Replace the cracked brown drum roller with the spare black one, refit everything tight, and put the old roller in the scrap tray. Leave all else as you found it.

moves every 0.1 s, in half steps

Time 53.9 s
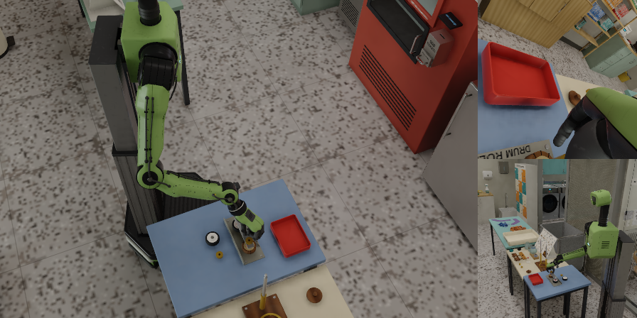C555 R514948474491597479591500459017t515524625i516569625m506544574r490540566e427874497

R495500460493502503500i499501500
R478500452493502503500
R475502447493504503500t493501500
R457504472498500500500t493506499
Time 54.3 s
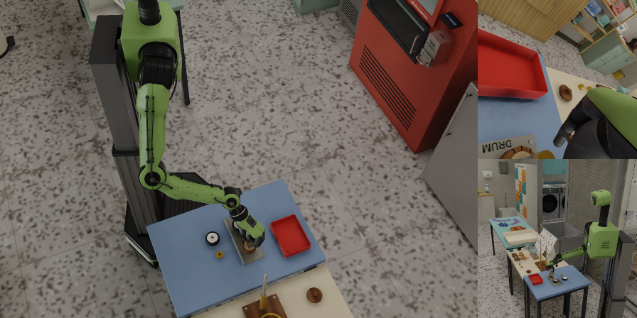C555 R512948467489596476591500458025t521517625i515569625m506544574r490540566e427872494

R443502508505496497500t495508499
R466498533507496497500t499502499
R505496542505498497500
R521498552507498497500t501499500
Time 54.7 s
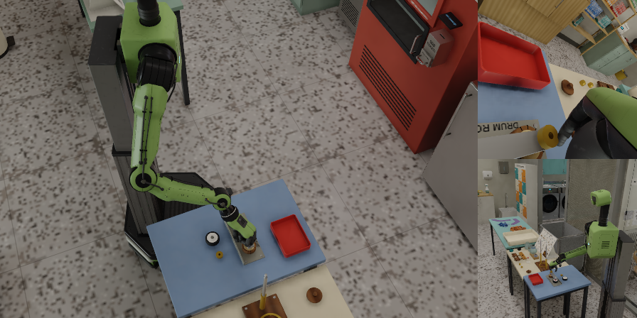C555 R504948468490597478591500459018t514525624i514572626m506544574r490540566e420870492

R523500554507496497500
R539500527502498500500i503488499
R557500490495502503500i502488499
R534500467493502503500i500496499
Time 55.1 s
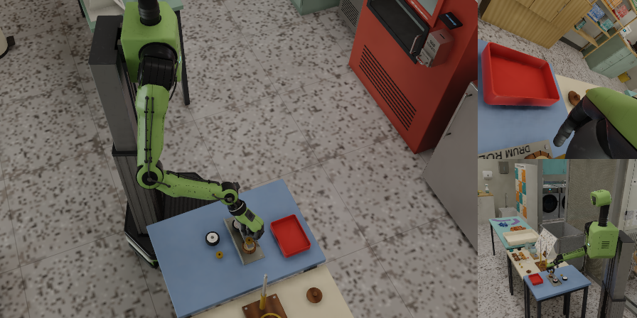C555 R512948475492598480592500460018t515524624i516570625m506544574r490540566e427874497

R495502460495502503500i499501500
R478502452493504503500
R475502447493504503500t494502500
R461500475498500500500t495507499
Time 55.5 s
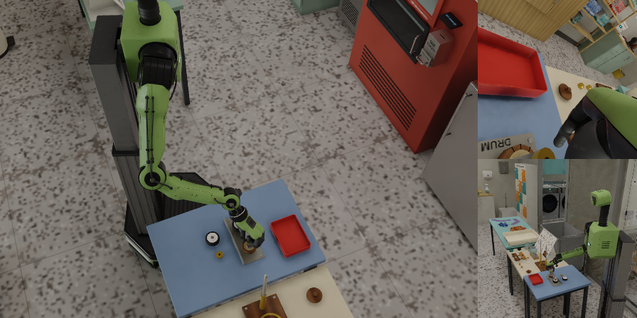C555 R511948465489596476590500457021t515520625i515569625m506544574r490540566e427872494

R442500512504496499500t499505499
R465498535507496497500t500501500
R508496539505498497500t501500500
R530500523
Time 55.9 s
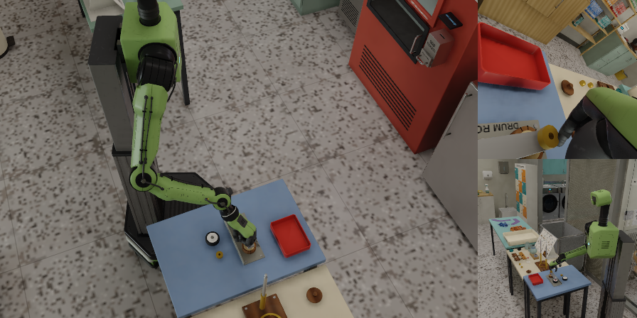C555 R505948469490597478591500459020t514524624i514574626m506544574r490540566e421870492

R533502509500500500500t501504500i501497499
R518502500i501498499
Rt500504500
Rt500503500i500501500
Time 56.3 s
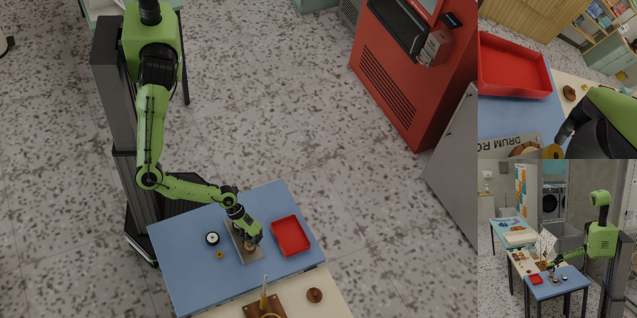C555 R510949470490597478591500459016t515527624i515572625m506544574r490540566e424872494

Rt500504500i500502500
hold
Rt500499500
Rt500503499i500496500m500500499
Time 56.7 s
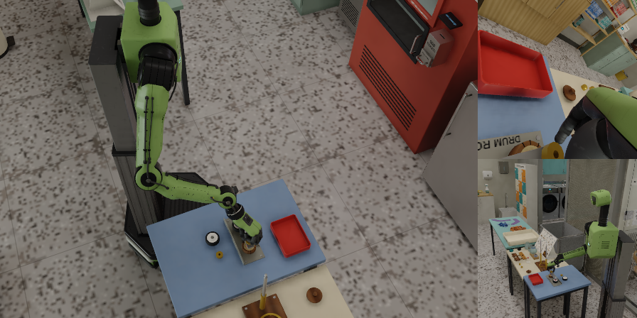C555 R510948470490597478591500459015t515529625i515574625m506544574r490540566e424872494

Rt501508498i501490499m500500497r500500497
Rt501514496i501486498
Rm500500497r500500497
Rt501513496i501489498m500500497r500500497
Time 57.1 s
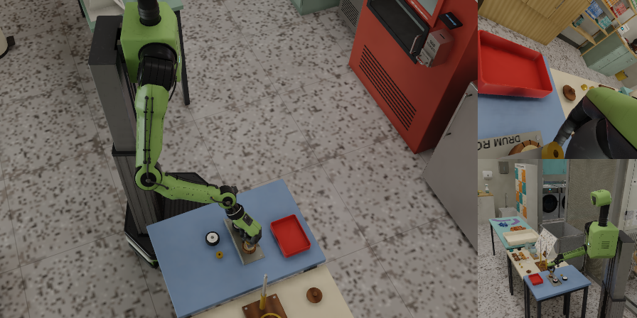C555 R509948470490597478591500459010t515531624i516568625m506544572r490540563e424872494

R502500500498498502500t501513496m500500497
R500498500493486503500m500500497r500500497
R500498502489476502500m500500497r500501497
R500498502487468503500m500500497
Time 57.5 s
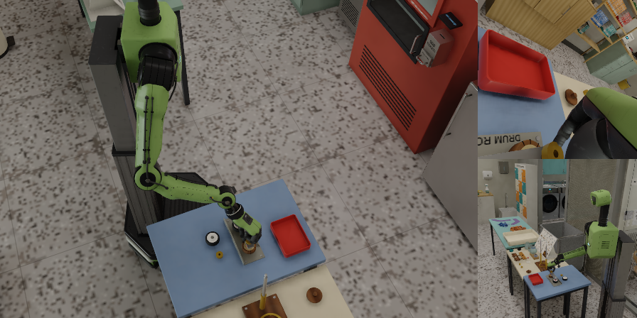C555 R509948470491596474594500467009t515531624i515568625m506544567r490541559e423872494

R499498504485466503500t502513496m500500497r500501497
R499496504485468503500
R499498504487472503500m500501498r500501498
R500500502491482502500
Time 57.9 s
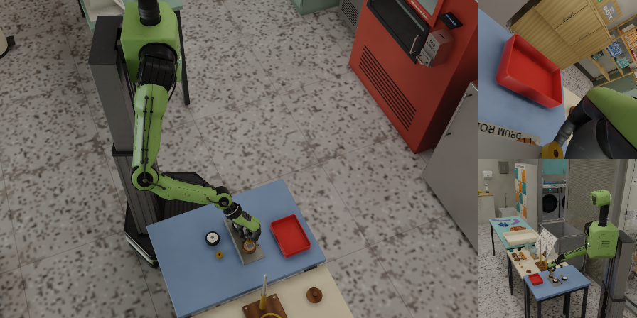C555 R510948470496593462599500489009t515532624i515568625m506544564r490542556e421871493

hold
hold
R498480498500504500500
R494464490500510500500
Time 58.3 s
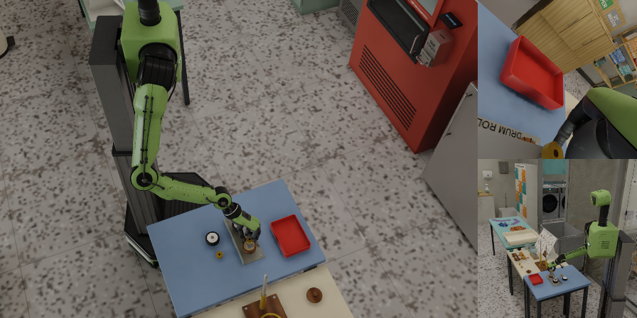C555 R509946470497592461600500492010t515532624i515568625m506545563r490543556e420870492

R475480466502516500500
R454512441504520499500
R442536421506524499500
R441546417507526497500
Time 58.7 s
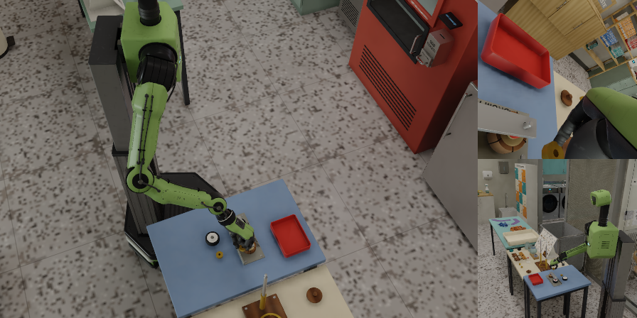C555 R501947460492593464598500478010t515532624i515568625m506545563r490543556e418864487

R441550415509528496500
R444548420508530493500
R458550439507528495500
R473552463507524495500
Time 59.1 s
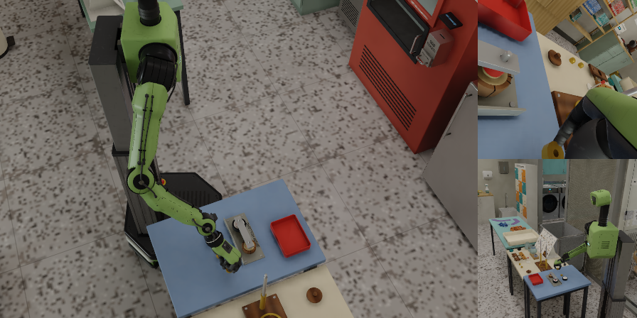C555 R490958444489595472591499459010t515532624i515568625m506545563r490543556e420865486

R491544484
R499530494
R502514498
R500504498500500500500
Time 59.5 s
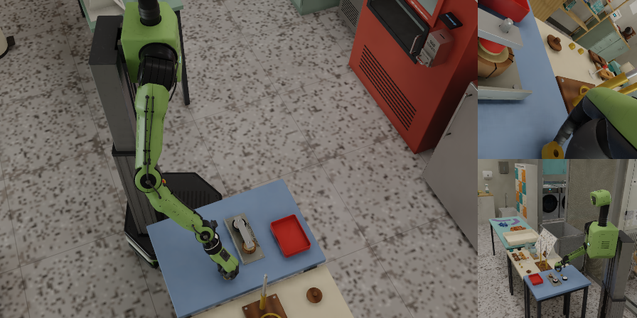C555 R488965442488596475589499454010t515532624i515568625m506545563r490543556e424869490

hold
R500500500
Rt501509498i501491498
Rt500503499i500497499
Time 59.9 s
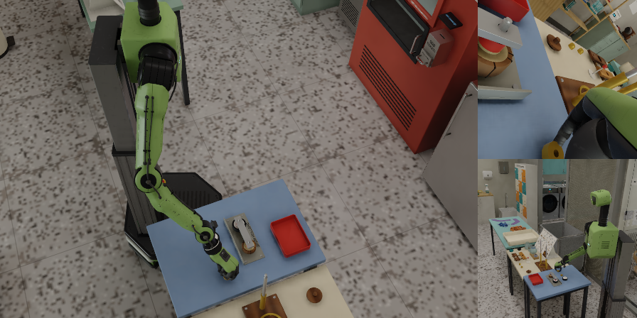C555 R488965442488596475589499454010t515532624i515568625m506545563r490543556e425869490

Rt500499500i500501500
Rt500498500i500502500
Rt500497500i500503500
Rt500497500i500504500
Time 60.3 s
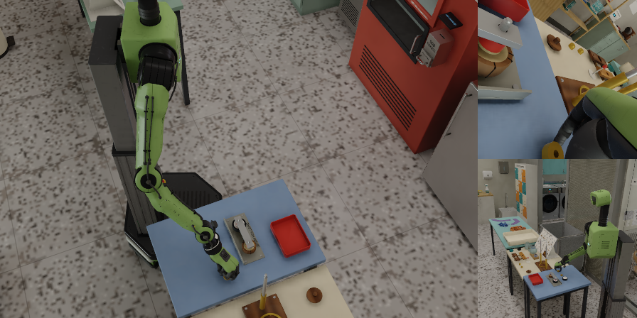C555 R488965442488596475589499454014t515529624i515571625m506545563r490543556e425869490

Rt500496500i500502500m500500501
Rt500495500i500499500m500499505r500498505
R500496500500498500500t500493500i500502500m500499507r500497506
R500480500498492500500t500493500m500499507r500498506
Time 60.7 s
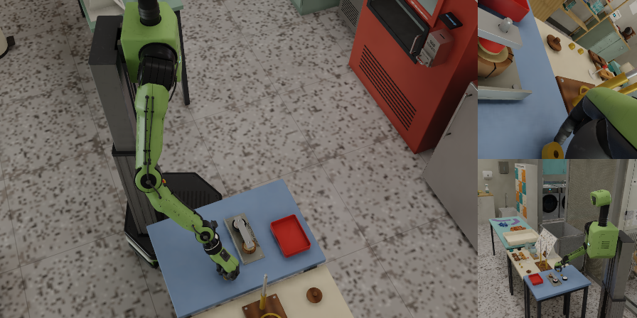C555 R488965442488596475589499454018t515524624i515572625m506544566r490541558e424869490

R500462502494482499500m500500505r500500505
R499442504494474499500m500500504r500500504
R500432510494470499500
R505436522493468503500
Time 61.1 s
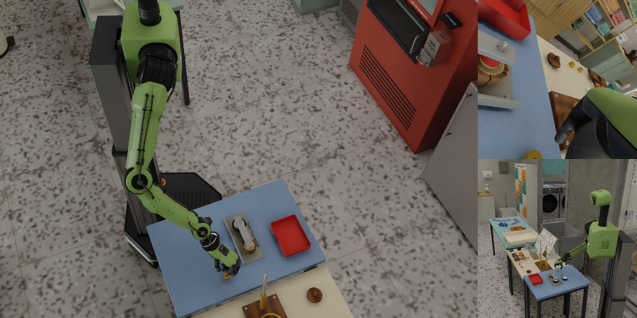C555 R489956442493595470594496467025t515519624i515575625m506543573r490540565e417860483

R511450535493466505500
R518468549491466504500
R523480561491466504500
R525490571491468502500
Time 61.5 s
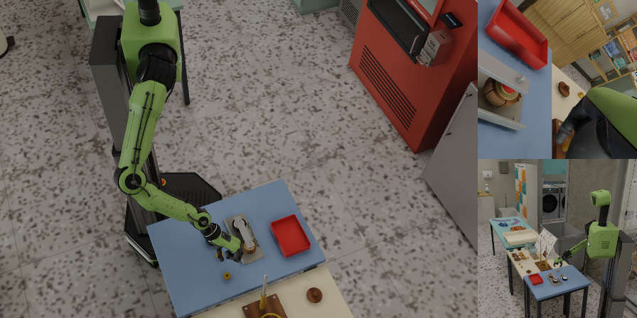C555 R493946452499593462600498493026t515519624i515575625m506543574r490540565e413855479

R527494580489468502500
R530496587489466502500
R533496591488466499500
R533498591488468497500
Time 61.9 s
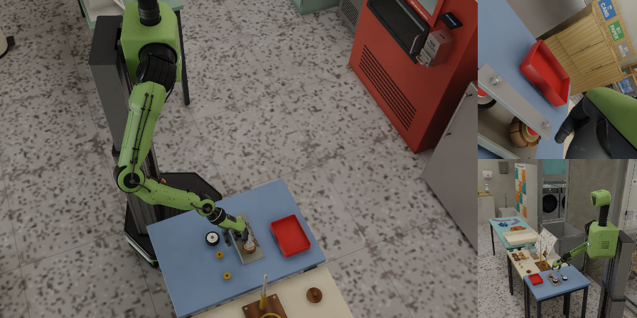C555 R498945466507590457599499514026t515519624i515575625m506543574r490540565e411861485

R530504587488470497500
R521522562488476497500
R511536535490480498500t501504500i500496500r500500501
R503540515494488499500
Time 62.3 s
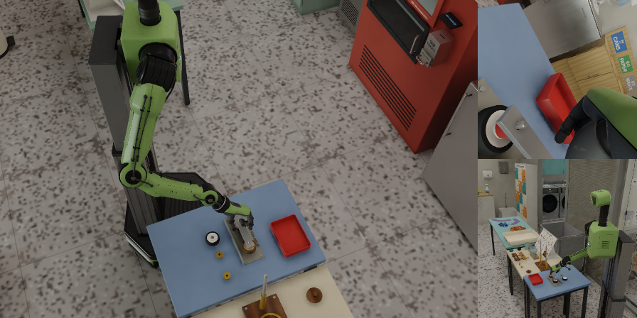C555 R505948481517585451594500533025t515519624i515575625m506543574r490540565e411870496

R499534506498496500500t500504500i500496500
R498520502i500497500r500501500
R498508500t501509498i501491498m500500498r500501498
Rt500501500i500498500m500501500r500500499
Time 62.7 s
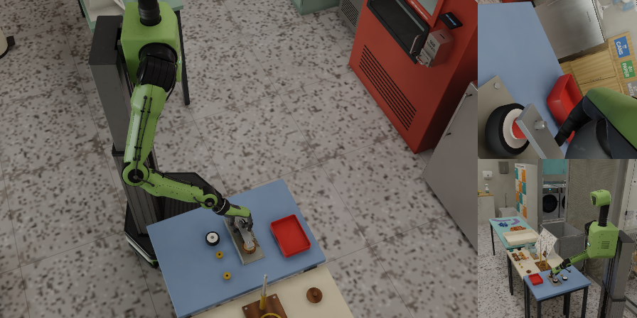C555 R505954482520584450593500536016t515525624i516569625m506543574r490541566e412872499

Rt501507499i501493499m500500498r500500498
Rt500511498i501487497m500500497r500500497
Rt501518495i502481494
Rm500500497r500500497
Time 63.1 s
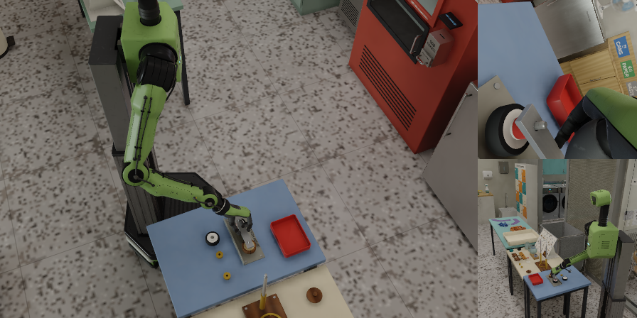C555 R505954482520584450593500536010t516529623i516565625m506543571r490541563e412872499

Rt502518495i503481494m500500497r500500497
Rm500500497
Rm500500497r500501497
R500498500m500500497
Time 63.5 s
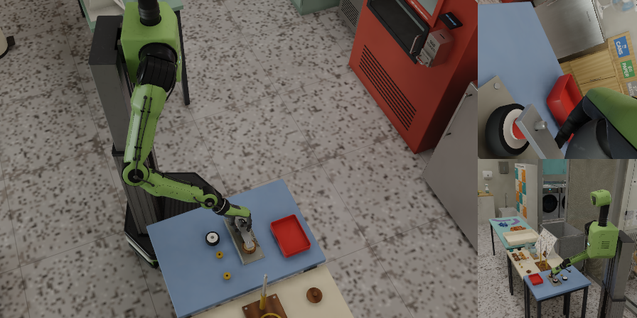C555 R505953482520584450593500536009t516530623i516565625m507544567r490541559e412872499

R500488500
R500476500t501517495m500501498r500501498
R500468500
R498466498
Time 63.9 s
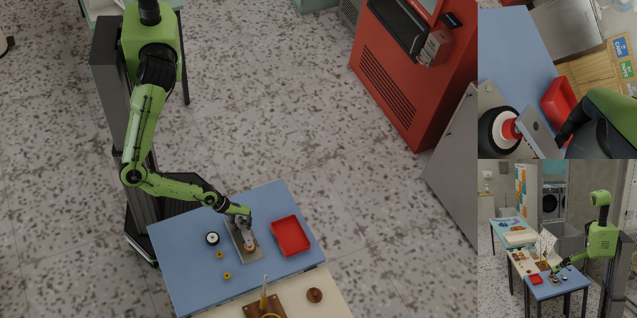C555 R505949482519585450593500536010t516530624i516565625m507544564r490542556e411870497

R489468485500498500500m500501499r500501499
R478472469500496500500
R463496447500494500500
R454520430
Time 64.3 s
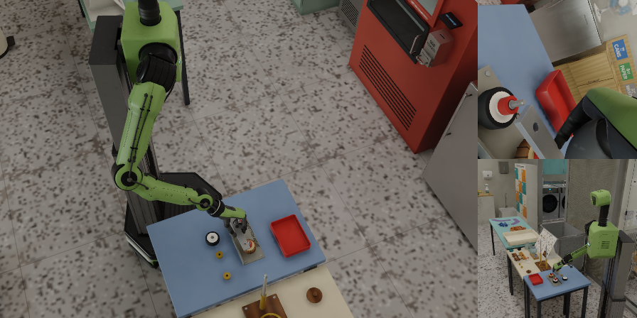C555 R500945476521585451592500539011t515529624i516565625m506545563r490543556e408862488

R448536421500498500500
R448536421502500498500
R449538425502504498500
R454540430502508498500
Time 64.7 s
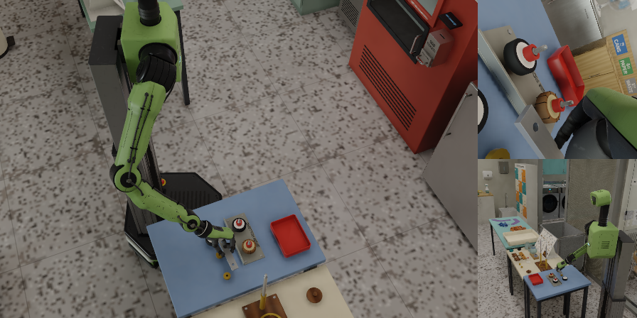C555 R488954458521585452592499538011t515529624i516565625m506545563r490543556e408859484

R468544452500508498500
R483544476497508497500
R495538493
R500528500496502499500
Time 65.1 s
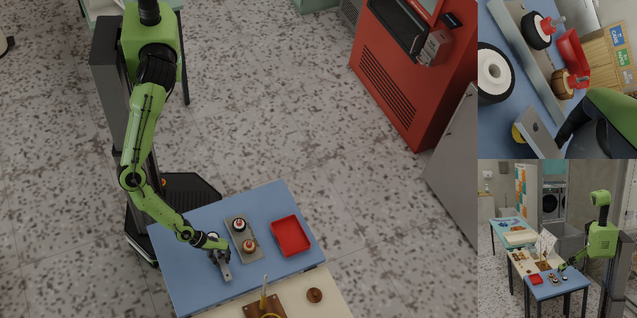C555 R485962453520584450594498534011t515529624i516565625m506545563r490543556e412864489

hold
R502504500
hold
hold
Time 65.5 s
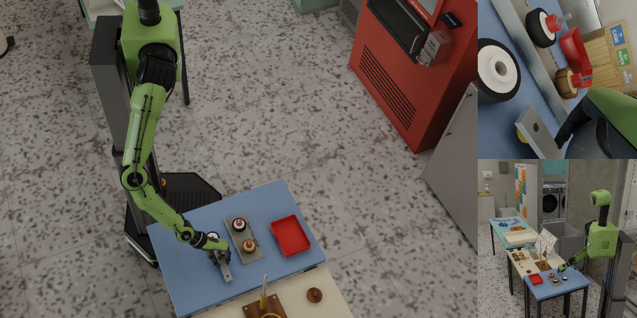C555 R485963453520584449594498534011t515529624i516565625m506545563r490543556e413866490

R500500500t502514496i502486496
Rt500505499i500495499
Rt500499500i500501500
Rt500498500i500502500
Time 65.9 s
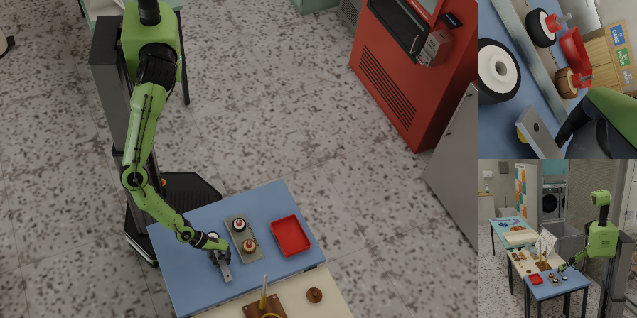C555 R485963453520584449594498534013t515528624i516567625m507545563r490543556e413866490

Rt500497500i500503500
Rt500497500
Ri500502500
Rt500497500m500499505r500498504
R500496500t500495500i500503500m500500506r500499505
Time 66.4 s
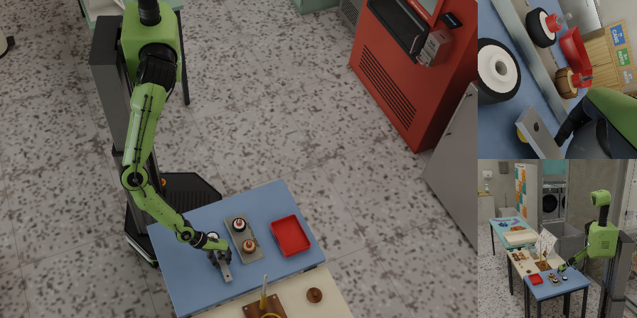C555 R485963453520584449594498534017t515525624i516569625m507545564r490543556e413866490

R500476500504500501500i499503500m500500506r500499505
R504450501508498502500i499503500m500500505r500499506
R518424510509498504500m500499504
R538416525507498506500i500501500m500500502r500499504
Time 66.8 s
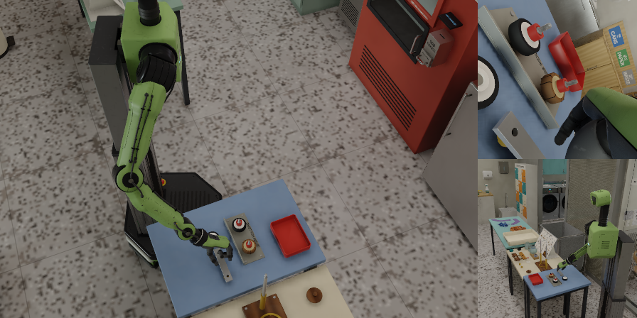C555 R486954454519586453594498535023t515521624i515573625m507544572r490541564e409858484

R562432544502502502500m500500502
R579458559494506499500
R588482567492512498500
R584504564494514499500m500499501
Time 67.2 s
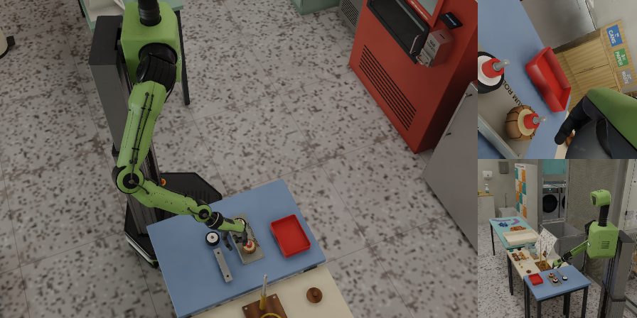C555 R501944464517585451595499531023t515520624i515573625m507544573r490540566e411859483

R562532544496512499500
R534552522500508502500t500503500i500496500
R511554507t500504500
R502542502i500496500
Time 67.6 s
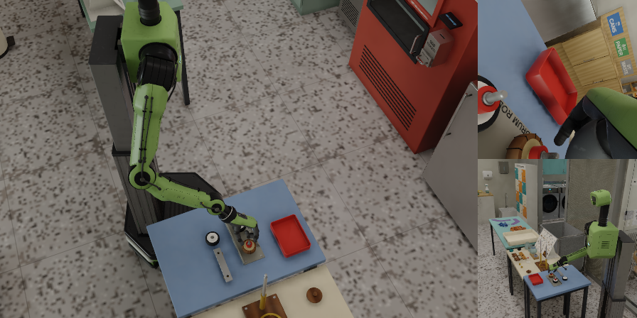C555 R510953470513585449597500524019t515523624i515571625m507543574r490540566e419872495

R498524502i500497500
Rt501506499i501493498m500500498r500500498
Rt500500501i500498500m499500500r500500501
Rt500504499i500495499m500500499r500500499
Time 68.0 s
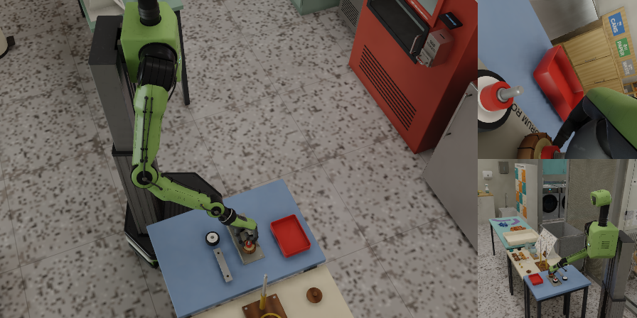C555 R509956471513585449597500524013t515527623i516566624m507543573r490540565e420873497

R500500500t501507498i501492498m500500497r500500497
Rt501513497i502487497r500500497
Rm500500497r500500497
Rm500500497r500500497
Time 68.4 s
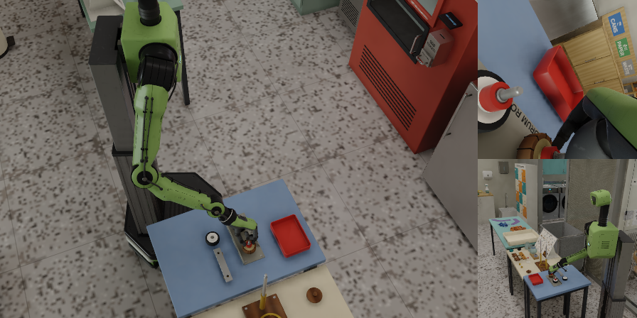C555 R510956471513585449597500524007t516531623i516564625m507543570r490540562e420873497

Rt500509498i501488497m500500497
Rt501510498m500500497r500500497
Ri501487496m500500497r500501497
Rt501510497m500500497
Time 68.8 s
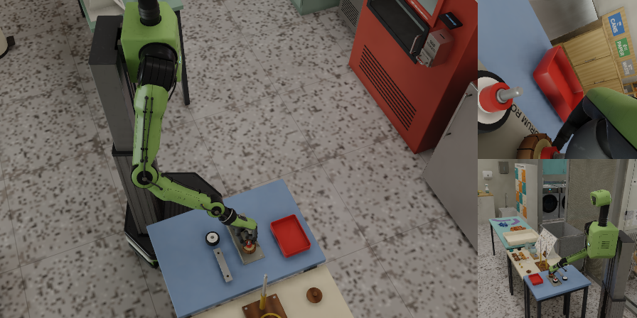C555 R510956471513585449597500524007t516531623i516563625m507543567r490540559e420873497

R498496498
R498480498m500501498r500501498
R500462498
R498452500
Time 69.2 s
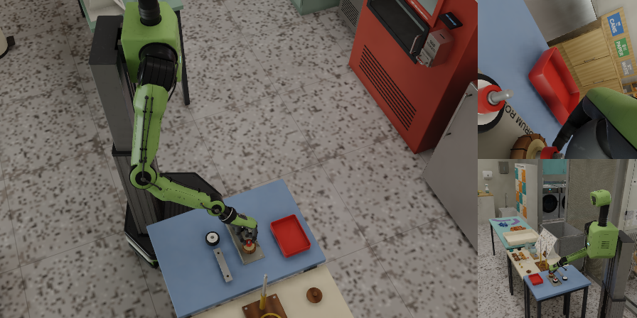C555 R510952470513585449597500524008t516531623i515563625m507544563r490542556e418871495

R498450502
R488456510498490502500
R473468519494480501500
R449496534495472503500
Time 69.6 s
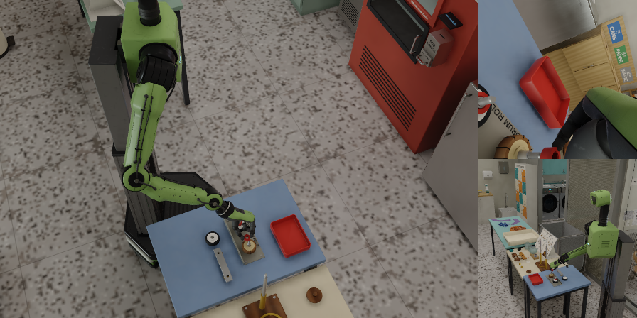C555 R507943472516584448595501531008t516530623i515563625m507544563r490542556e413865489

R431520544497470503500
R419534552499470504500
R418536554500472502500
R418536554500476500500
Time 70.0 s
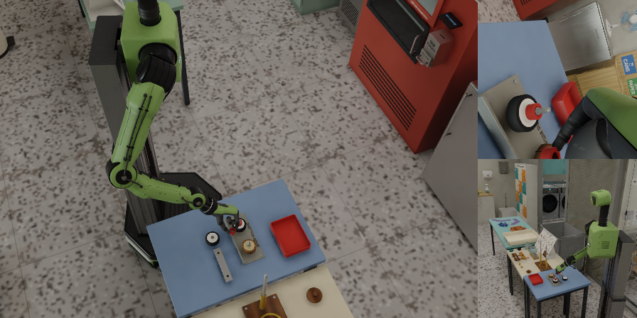C555 R492949482525583451587503550008t516530623i515563625m507544563r490542556e402862491

R417538551502480498500
R419538552500484498500
R424540547498486498500
R445542535497490495500
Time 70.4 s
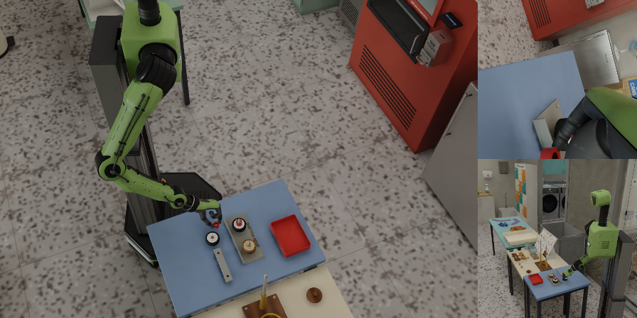C555 R476957493532583454580502561008t516530623i515563625m507544563r490542556e393862500

R469544520495494495500
R490536508495498497500
R498526502498502500500
R500514500
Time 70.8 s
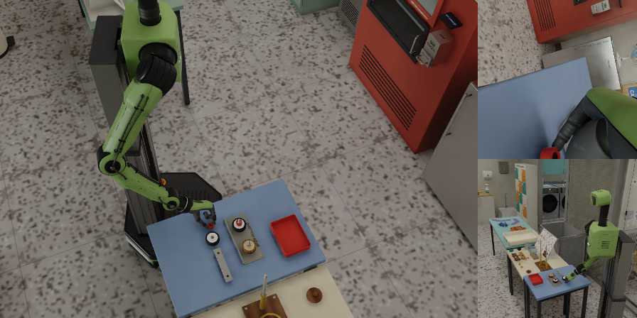C555 R472965495536581453578502562008t516530623i515563625m507544563r490542556e393867506

hold
hold
hold
Rt500509498i501491498r500501500
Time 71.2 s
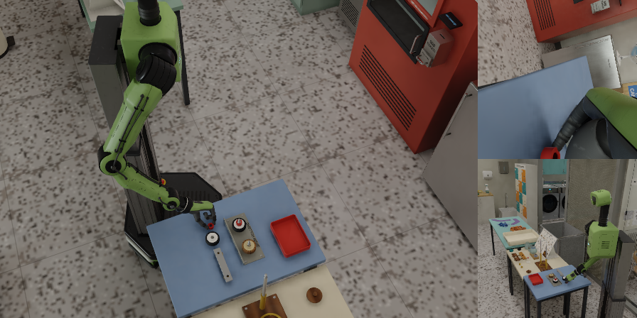C555 R472965495535581452579502562008t515530623i515563625m507544563r490542556e393867507

Rt500503499i500497499
Rt500499500i500501500r500499500
Rt500498500i500502500r500499500
Rt500497500i500503500
Rt500497500i500503500
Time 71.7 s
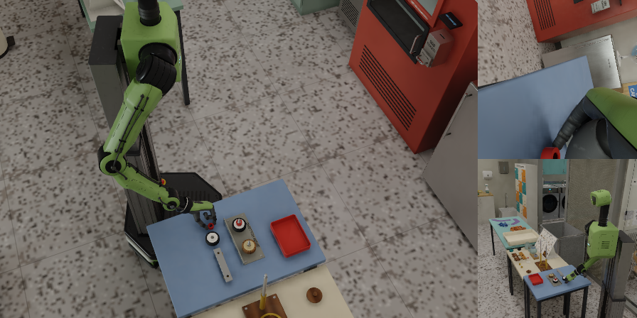C555 R472965495535581453579502562011t515528624i515565625m507544563r490542556e393867507

Rm500500501r500500501
Rt500497500i500503500m500499505r500499505
R500496500t500495500i500505500m500498507r500498506
R502482498508506502500t500487501i500513501m500499507r500498506
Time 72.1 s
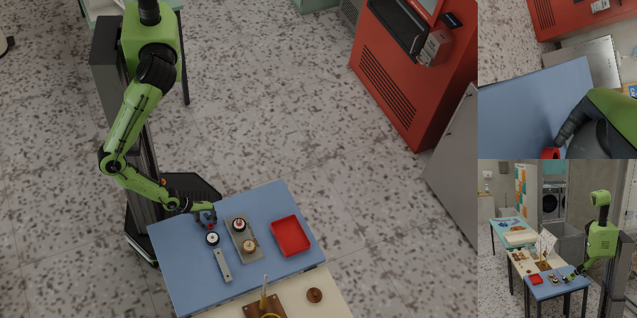C555 R472965495535581453579502562017t515524624i515569625m507543568r490541560e393867507

R502464498517514506500t500480501i500520501m500501506r500500505
R503450497525518508500i500516500r500500504
R503442495527520508500
R510440494527520508500
